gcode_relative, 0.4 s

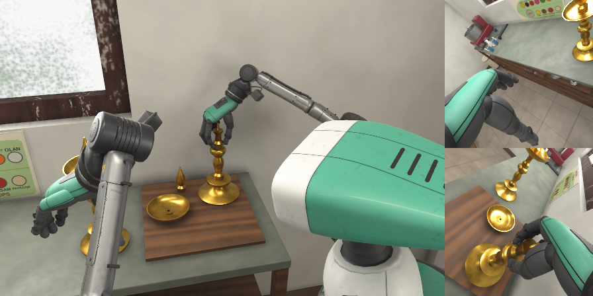R 526 -465 986, -1 0 -100, 76 65 -1, 27, tips 16 26 125, 23 68 125, 7 68 125, -9 41 66, -22 39 60. L 520 133 1137, 0 0 -100, -100 0 0, 96, tips 15 12 123, 21 -106 124, 4 -106 125, -13 -107 122, -28 -104 102. Base. Camera 143 514 1568, 31 -81 -50, -94 -35 -1

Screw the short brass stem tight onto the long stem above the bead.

T1 G91 G1 X0.6 Y0.0 Z-0.9 A-0.6 B-0.2 C-42.1 S9.2
T1 M100 (thumb) 1.3 15.4 -3.8
T1 M100 (index) -1.0 -6.0 -2.1
T1 M100 (middle) -1.3 -6.7 -2.2
T1 M100 (ring) -0.7 -0.2 -4.5
T1 M100 (little) 0.9 1.2 -3.5
